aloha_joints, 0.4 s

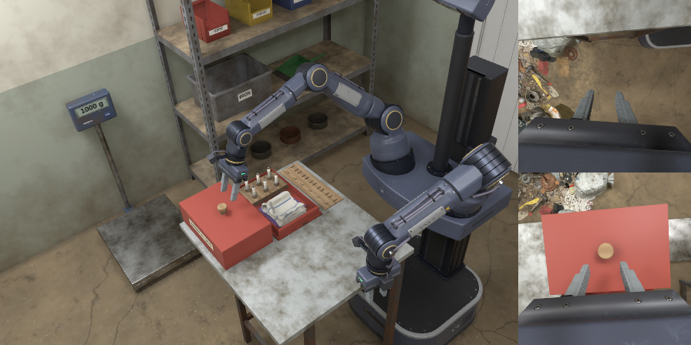R joints 8 45 3 60 -22 56 -1, 673 -310 173, 33 1 -94, 2 -100 0, 50. L joints 10 40 12 78 -31 65 -86, 555 265 122, 0 0 -100, -99 16 0, 35. Torso joints 499. Base. Camera 1198 813 1301, -38 -66 -65, -82 57 -9
[0.179, 0.704, 0.205, 1.364, -0.542, 1.133, -1.507, 0.32, 0.131, 0.777, 0.050, 1.041, -0.391, 0.970, -0.013, 0.46, 0.499, 0.000, 0.000, 0.000]

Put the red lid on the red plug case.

[0.180, 0.703, 0.205, 1.365, -0.541, 1.133, -1.507, 0.32, 0.138, 0.875, 0.051, 0.931, -0.389, 0.966, -0.029, 0.46, 0.499, 0.000, 0.000, 0.000]
